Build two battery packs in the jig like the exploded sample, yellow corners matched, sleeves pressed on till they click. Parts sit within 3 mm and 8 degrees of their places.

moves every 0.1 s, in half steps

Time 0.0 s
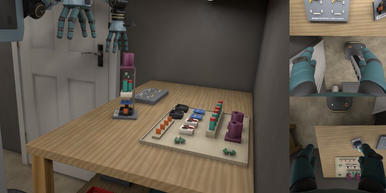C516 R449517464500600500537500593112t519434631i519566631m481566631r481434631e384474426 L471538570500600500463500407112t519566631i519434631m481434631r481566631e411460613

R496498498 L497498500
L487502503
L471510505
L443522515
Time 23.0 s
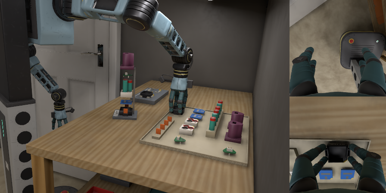C516 R542591510500600500536500593054t519464631i519535631m481535631r481465631e499498459 L384666606500600500564500423112t519566631i519434631m481434631r481566631e338551611

Rt500505500i500495500m500495500r500505500
R497496500t500501500i500499500m500499500r500501500
R497480503t500505499i500492499m500492499r500507499
R495460509t500509498i500486497m500486497r500514497
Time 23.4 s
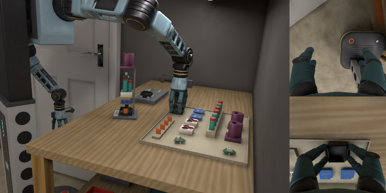C516 R542590510500600500536500593048t519468631i519532631m481532631r481468631e499498459 L384666606500600500564500423112t519566631i519434631m481434631r481566631e338551611

R488440536t500511498i500482496m500482496r500518496
R474432567
R462444605
R451460634e539492574
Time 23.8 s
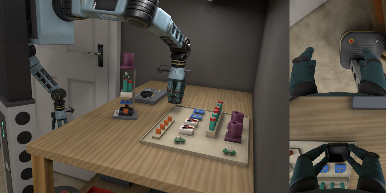C516 R539580519500600500536500593046t519469631i519531631m481531631r481469631e500496460 L384666606500600500564500423112t519566631i519434631m481434631r481566631e338551611

R447480651e544492596
R445490658502502499500
R443496659
R443496659
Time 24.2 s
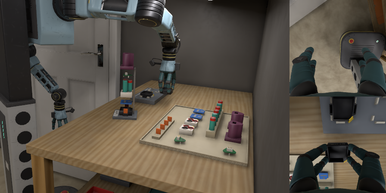C516 R532578542500600500536500593046t519469631i519531631m481531631r481469631e507496478 L385666607500600500564500423112t519566631i519434631m481434631r481566631e338551611

R442498657
R444500653e505510637
R450508635
R459516612502502499500
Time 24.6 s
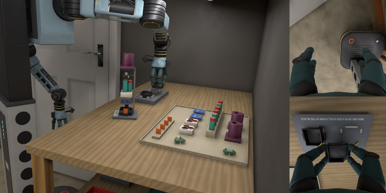C516 R523578571500600499537500593046t519469631i519531631m481531631r481469631e509498500 L384666607500600500564500423112t519566631i519434631m481434631r481566631e338550611

R472526574
R485532538
R496526514
hold
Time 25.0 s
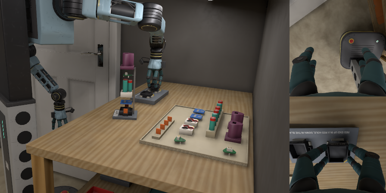C516 R520583581500600500538500593046t519469631i519531631m481531631r481469631e508501510 L384666607500600500564500423112t519566631i519434631m481434631r481566631e338550611

hold
hold
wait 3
R499498496
hold
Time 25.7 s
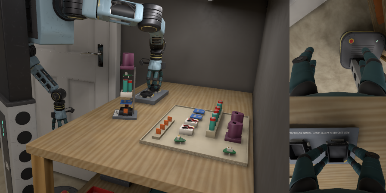C516 R520584581501600500537500593046t519469631i519531631m481531631r481469631e508501510 L384666607500600500564500423112t519566631i519434631m481434631r481566631e338550611

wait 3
R499500498
hold
R499502498
R499504498
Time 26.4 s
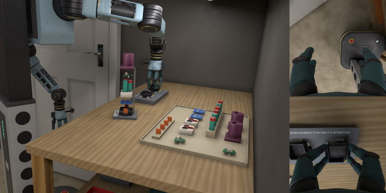C516 R520584580501600500537500593046t519469631i519531631m481531631r481469631e508501510 L384666607500600500564500423112t519566631i519434631m481434631r481566631e338550611

R499508498
R499510498
R499510498
R499510498
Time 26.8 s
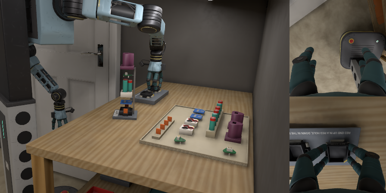C516 R520586580501600500537500593046t519469631i519531631m481531631r481469631e507502510 L384666607500600500564500423112t519566631i519434631m481434631r481566631e338550611

hold
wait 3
R499500498t500505500i500492499m500492499r500508499
Rt500499500i500499500m500499500r500499500
R499502498t500498500i500502500m500502500r500498500
